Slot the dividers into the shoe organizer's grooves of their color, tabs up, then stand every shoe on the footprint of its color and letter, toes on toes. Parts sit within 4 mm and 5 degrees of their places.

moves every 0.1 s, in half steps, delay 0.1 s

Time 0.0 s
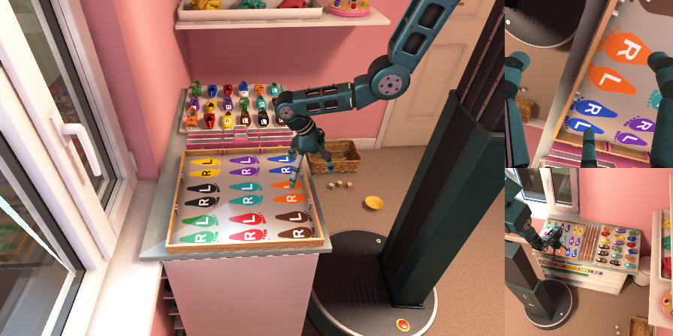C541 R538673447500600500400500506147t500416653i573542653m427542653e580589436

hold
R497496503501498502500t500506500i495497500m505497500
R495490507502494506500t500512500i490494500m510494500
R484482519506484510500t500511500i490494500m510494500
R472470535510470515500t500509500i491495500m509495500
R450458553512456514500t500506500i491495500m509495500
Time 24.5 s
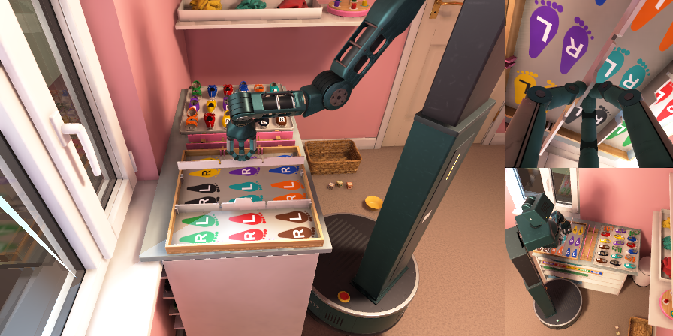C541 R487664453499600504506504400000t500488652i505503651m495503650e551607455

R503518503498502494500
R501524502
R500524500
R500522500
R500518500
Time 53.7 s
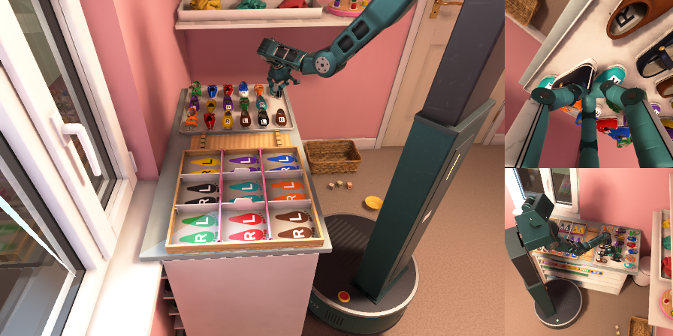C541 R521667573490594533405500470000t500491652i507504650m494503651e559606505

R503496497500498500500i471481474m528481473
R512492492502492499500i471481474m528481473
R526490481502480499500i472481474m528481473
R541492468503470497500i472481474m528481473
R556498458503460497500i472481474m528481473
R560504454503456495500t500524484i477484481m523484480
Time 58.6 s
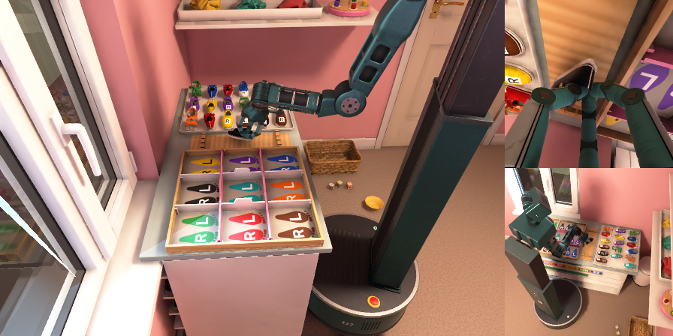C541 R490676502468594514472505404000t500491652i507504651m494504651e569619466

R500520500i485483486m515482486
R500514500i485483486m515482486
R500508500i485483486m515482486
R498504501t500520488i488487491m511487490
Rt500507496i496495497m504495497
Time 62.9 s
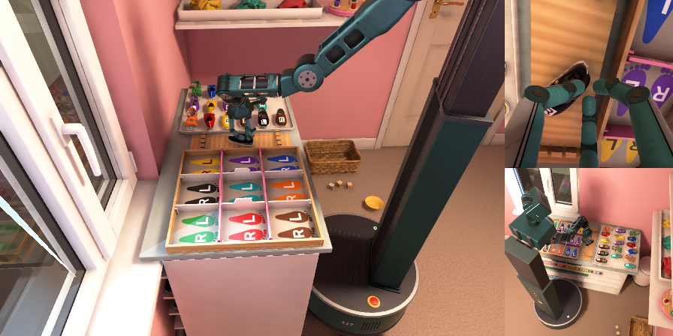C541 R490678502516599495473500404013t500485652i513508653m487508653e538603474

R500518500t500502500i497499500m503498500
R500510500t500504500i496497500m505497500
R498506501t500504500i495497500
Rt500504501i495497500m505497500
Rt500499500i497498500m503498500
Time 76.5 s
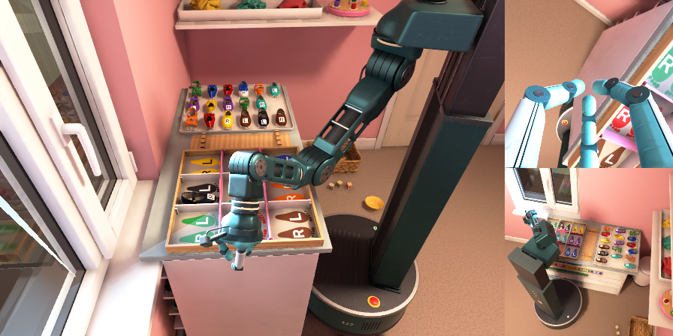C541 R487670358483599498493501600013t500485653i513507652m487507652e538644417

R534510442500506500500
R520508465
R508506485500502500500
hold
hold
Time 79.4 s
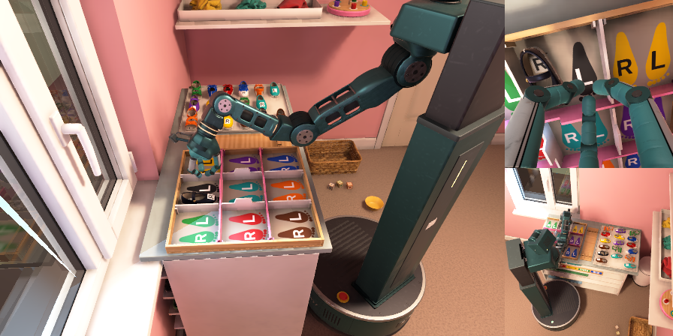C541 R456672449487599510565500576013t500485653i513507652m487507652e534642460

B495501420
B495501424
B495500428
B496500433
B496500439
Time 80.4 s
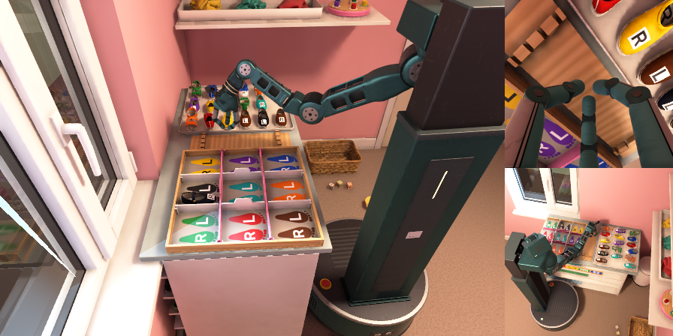C541 R472672515493599515592500540013t500485653i513507652m487507652e548642492

B499500488
R499498496
hold
hold
hold
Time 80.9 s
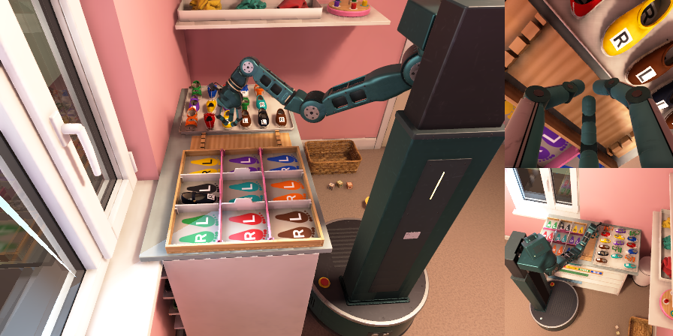C541 R474672519494599515593500537013t500485653i513507652m487507652e550642494

B501500500
B508500500
B520500499
B533500500
B545500500
B554500500
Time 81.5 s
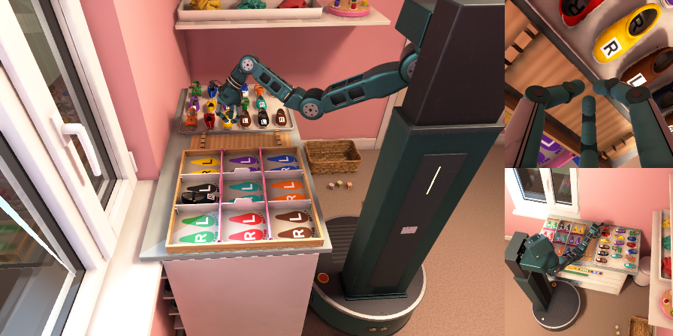C541 R473672526493599516593500537013t500485653i513507652m487507652e549642502

B561500500
B565500500
B567500499
B567500499
B563500499
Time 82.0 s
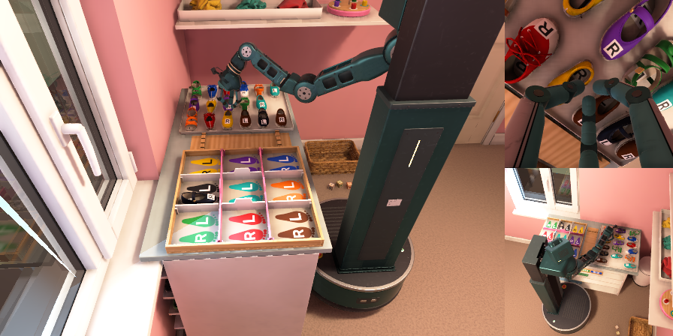C541 R472672558494599515593500537013t500485653i513507652m487507652e548642533

B556500500
B547500500
B537500500
B524500500
B511500500
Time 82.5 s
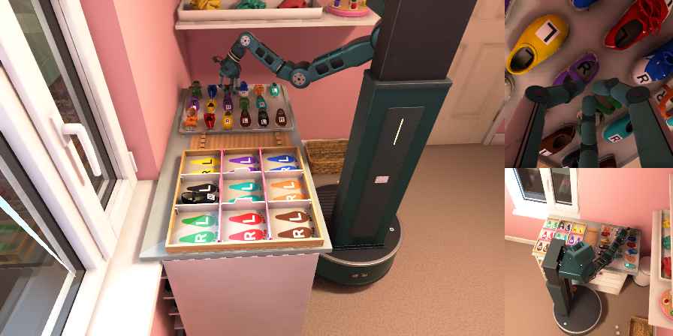C541 R470672586494599515593500536013t500485653i513507652m487507652e546642561

hold
hold
hold
hold
hold
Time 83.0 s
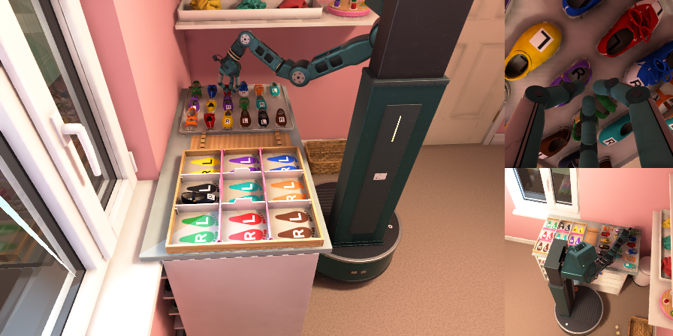C541 R470672588494599516593500537013t500485653i513507652m487507652e546642563

hold
hold
R501514502
R503530503
R503538503
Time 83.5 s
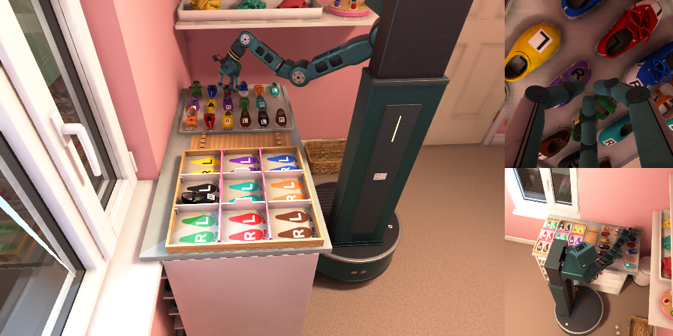C541 R470673588493599516593500537013t500485653i513507652m487507652e546643563

R500534500
R500528500
R502520499t500503500i498499500m502499500
R500512500t500505500i496498500m504498500
R500506500t500505500
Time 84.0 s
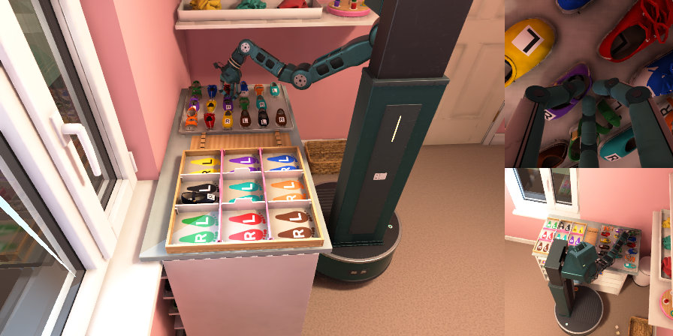C541 R471681589494599515593500536012t500486653i513507652m487507652e549646563

Rt500505500i496498500m504498500
Rt500501500i499500500m501500500
R500502500t500512493i486492491m514492491
R500502500t500522485i473484478m526485479
R500496500t500529478i466480468m533481469
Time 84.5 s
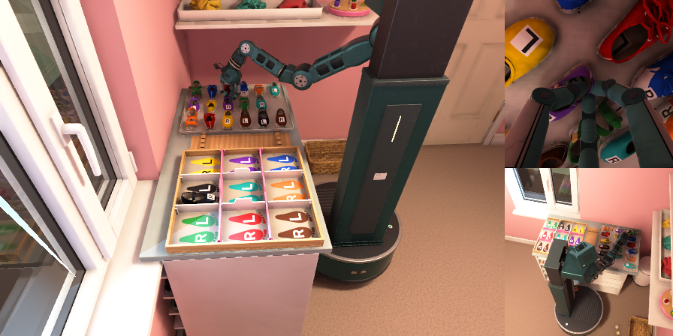C541 R470682589493599515593500536004t500490653i509505652m491505652e549646562

R500486500t500528480i468481471m530482472
R500472500i470482472m529483473
R500458500
R500446500m529483474
R500442500
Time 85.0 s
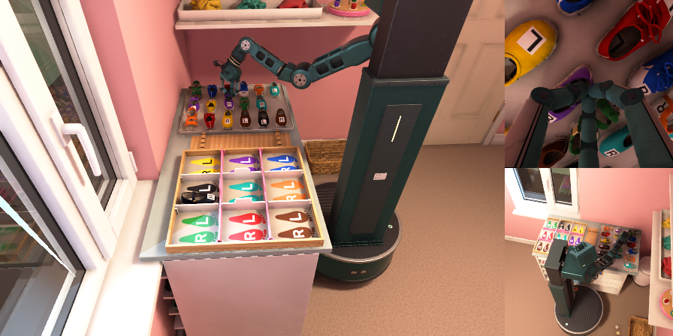C541 R470677588494599515593500536000t500491652i506504650m494503650e548644563

R500452500
R500468500
R500484500
hold
Ri471482473m528483474
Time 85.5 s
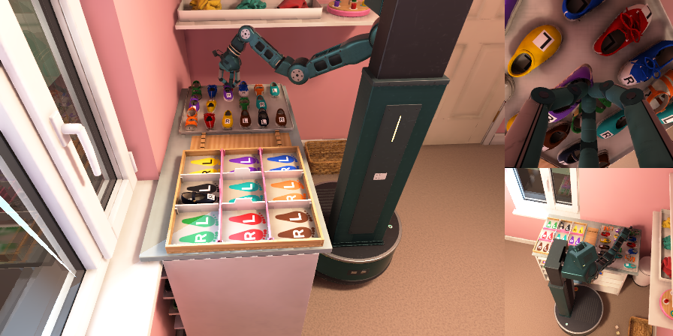C541 R470667588493599515593500536000t500491652i506504650m494503650e545640564

Ri471482473m528483474
Ri471482473m528482474
Rt500528480i471481473m528482474
Ri471481473m528482474
Ri471481473m528482474
Ri471481473m528482474
Ri471481473m528482474
Ri471481473m528482474
Ri471481473m527482474
R500496494500498500500i472481473m527482475
R501490486500494500500i472481473m527482475
R501486467500482500500i472480473m527482474
R503486445500470500500i472480473m527482474
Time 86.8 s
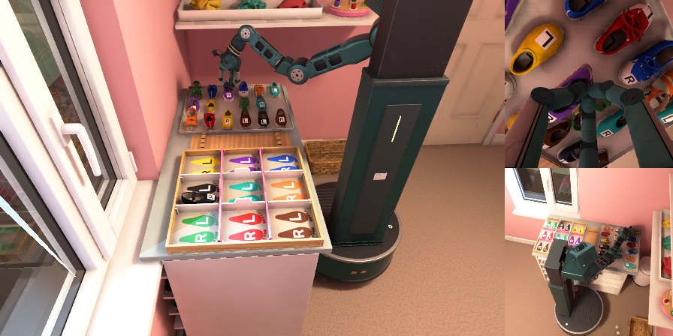C541 R470666587493599515592500538000t500491652i507504650m494503650e545640563

R503488421498456501500i472480473m527481474
R504492400497444500500i472480473m527481474
R504498391497436500500i472480473m527481474
R506504387496434498500t500529479i472480473m527481474
R504508394496440498500i472480473m527481475
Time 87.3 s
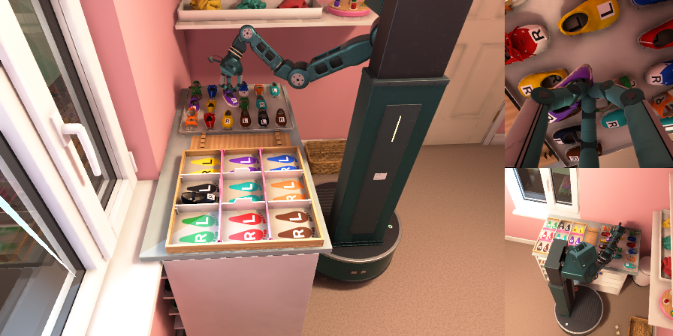C541 R471664566487599511569501572000t500491652i506504650m494503650e544642557

R503510408496448498500i472480473m527481475
R503514432497462500500i472480473m527481475
R502514459497476500500i472480473m527481475
R502512480499488498500i472480473m526481475
Ri473479473m526481475
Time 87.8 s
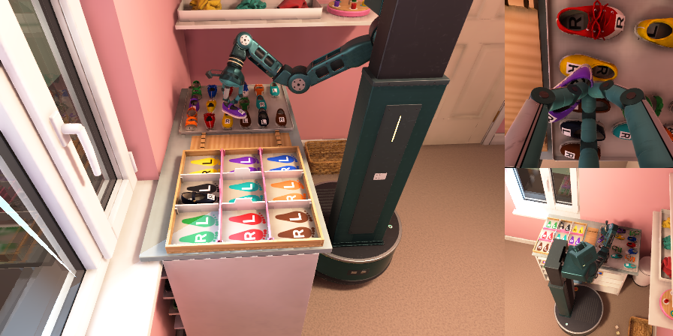C541 R472667545485599503535502594000t500491652i507504650m494503650e543643550

Ri473479473m526481475
R500498500498500501500i473479473m526481475
Ri473479473m526481475
Ri473479474m526481476
Ri473479474m526481476 B501500503
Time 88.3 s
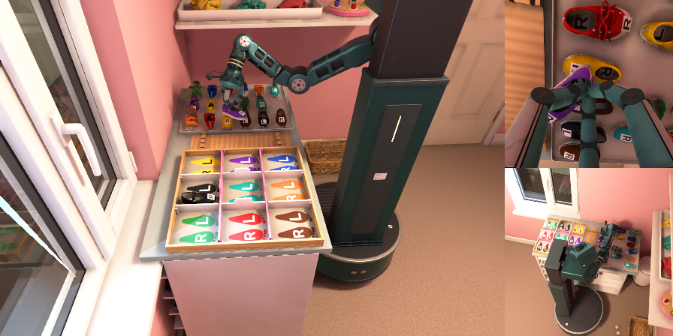C541 R472667544485599502533503594000t500491652i507504650m494503650e543643549

Ri473479474m526481476 B503500512
Ri473479474m526481476 B506500526
R500500500i473479474m526481476 B509500541
R500500497i473479474m526481476 B513501554
Ri473479474m526481476 B516501564
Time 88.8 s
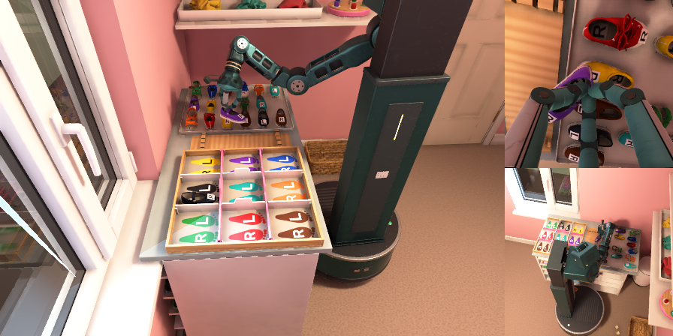C541 R470667535485599501525503597000t500491652i507504650m494503650e541643547

Ri473479474m525481476 B517501571
R500500500i473479474m525481476 B518501575
Ri473479474m525481476 B519501578
Ri473479474m525481476 B519501578
Rt500529478i473479474m525481476 B518501576
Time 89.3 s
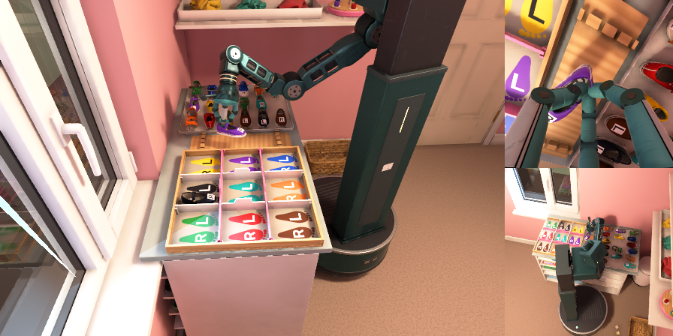C541 R469667506485599497499503600000t500491652i507504650m494503650e534643536

Ri474479474m525481476 B517501570
Ri474479474m525481476 B515501562
Ri474479474m525481477 B512501551
Ri474479474m525481477 B509501539
Ri474479474m525481477 B506500525
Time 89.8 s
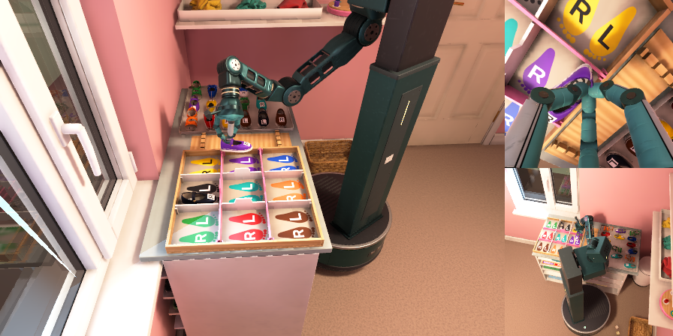C541 R474667481486599494476503597000t500491651i507504650m494503650e530643525

R500500503i474479474m525481477 B503500511
R498500504i474479474m524481477
Ri474478474m524481477
Ri474478474m524480477
Ri474478474m524480477
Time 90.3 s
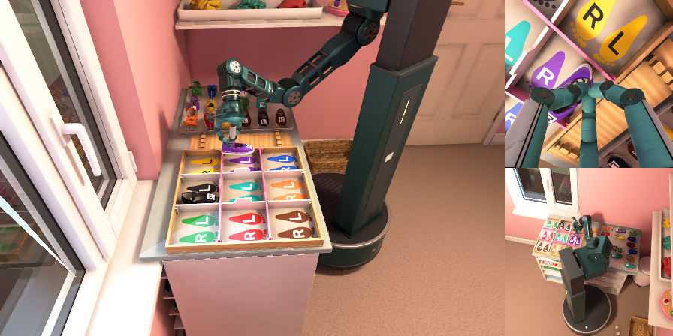C541 R474668478487599493473503596000t500491651i507504650m494503650e530643523

Ri474478474m524480477
Ri474478474m524480477
Ri474478474m524480477
Ri474478474m524480477
Ri474478474m524480477
Ri474478475m524480478
R502498496t500530478i474478475m524480478
R504494489500498500500i475478475m523480478
R508494475500496500500i475478475m523480478
R513496460500492500500i475478475m523480478
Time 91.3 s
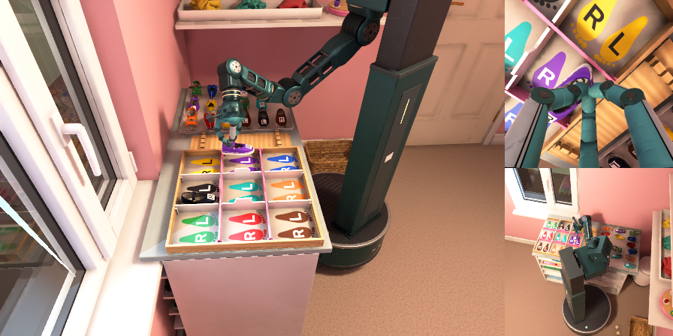C541 R475667477487599493473503596000t500491651i507504650m494503650e530643522

R516500454500492500500i475478475m523480478
R514502464499494498500i475478475m523480478
R509504479i475478475m523480478
R503502492500498500500i475478475m523480478
Ri475478475m523480478
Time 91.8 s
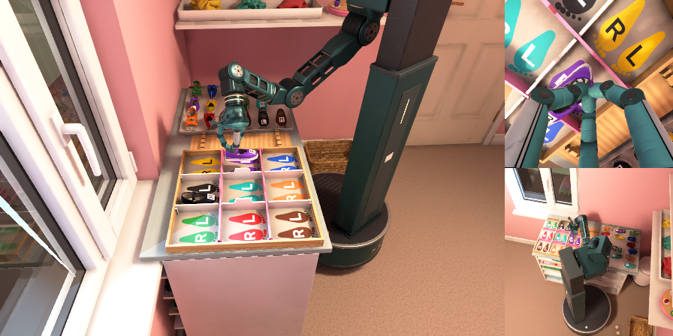C541 R478667468488599492468503595000t500491651i507504650m494503650e531641518

Ri475478475m523480478
Ri475478475m523480479
R498508501499500498500i475478475m523480479
R497528500497500497500i475478475m523480479
R497546500497500497500i475478475m522480479
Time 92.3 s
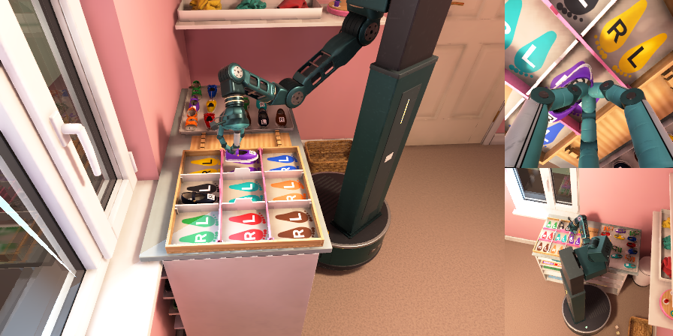C541 R478669468488599492467504594000t500491651i507504650m494503650e531641518

R499550498i475478475m522480479
R500544500i475477475m522480479
R500534500i475477475m522480479
R500528500i475477475m522480479
R500518500i476477475m522480479
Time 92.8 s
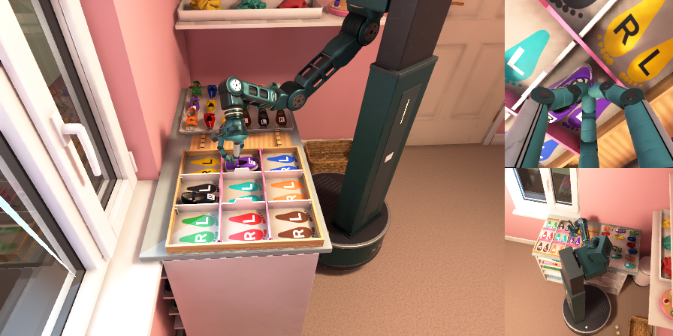C541 R477680468489599491467505594000t500491651i507504650m494504650e533645519

R500510500i476477475m522480479
R502504499i476477475m522480479
R502504499t500518489i485488488m513489490
R500502500t500502499i498498499m501499499
Rt500499500i501500500m499500500
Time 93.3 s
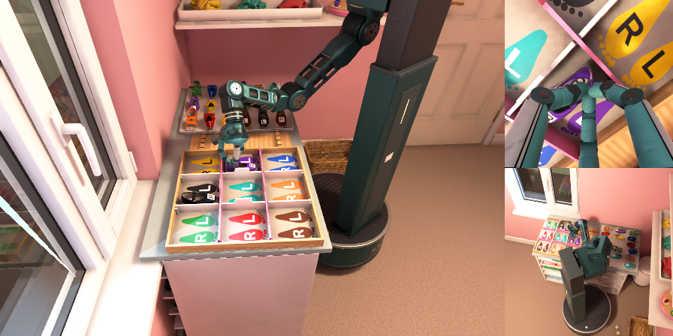C541 R477682468489599491467505594000t500490651i507504651m494504650e533646519

Rt500499500i501500500m499501500
Rt500499499i501501499
Rt500499500i502501500m498501500
Rt500495500i505503501m494503501
Rt500494500i506504501m492505501
Ri505503501m494503501
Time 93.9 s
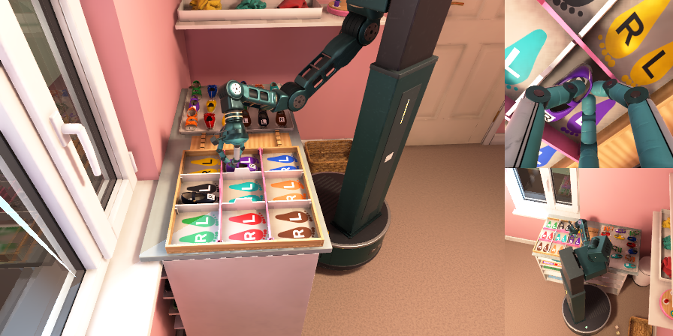C541 R477682468489599491467505594011t500485652i511507651m489506651e533646519

Rt500499500m497502501
R501498502
Rt500501501
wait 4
R500496500
R500490500
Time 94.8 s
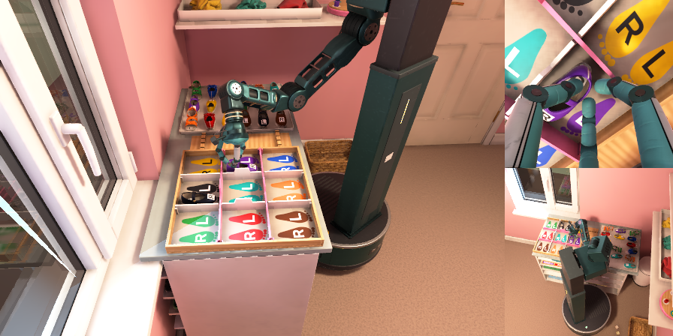C541 R478682468489599491467505594018t500483653i515509652m484509652e533646520

R500482500
R500474500
R500464500
R500458503t500502500i499499501m502499501
R496468511499504498500t500504499i497498499m504498499
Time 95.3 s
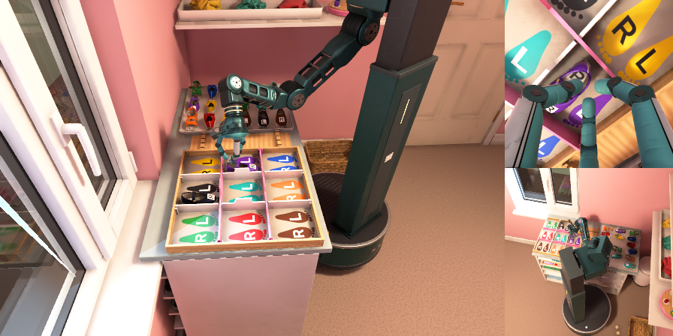C541 R477675468489599491467505594018t500483653i515509652m484509652e532644519

R491482526499510498500t500511495i489493494m512493494
R479490552500520497500t500501500i499500500m501500500
R470490578500530497500t500497501
R462490603497540497500
R458492620496548495500
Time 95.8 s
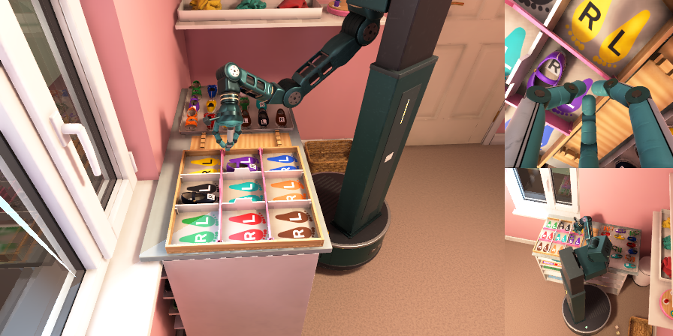C541 R473671481489599492484506598011t500486652i512507652m488507652e530645524

R453494630496552495500
R451496631496552495500
R451498631496550495500
R451498631497550497500
R451498631496552498500
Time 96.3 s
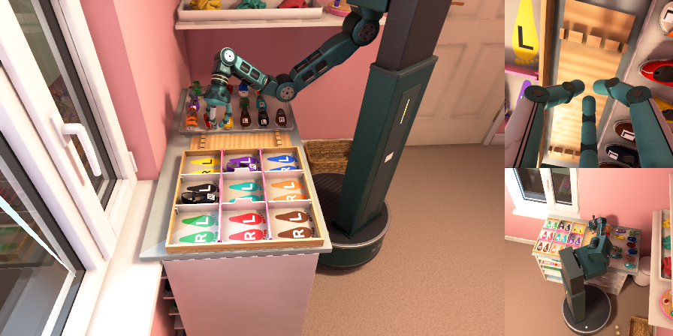C541 R459670518490599493533510594013t500485652i513508652m487508652e527648545

R451498631496552498500
R451500631494552500500
R453500630496552501500
R454502631496552501500
R451504631496550501500
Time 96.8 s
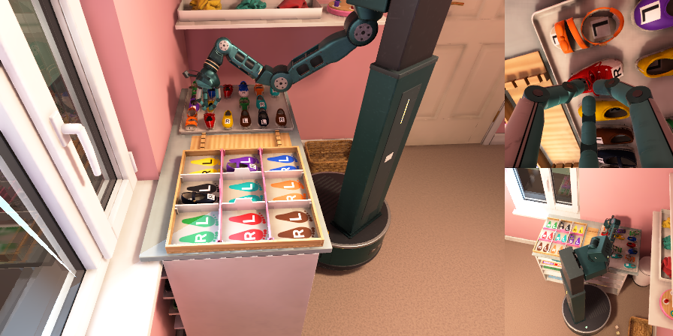C541 R447670548488599493569513571013t500485652i513508652m487508652e525645557

R451506631496550501500
R453506627496550501500
R460506610497544503500
R467508591497536503500
R477510562500524503500
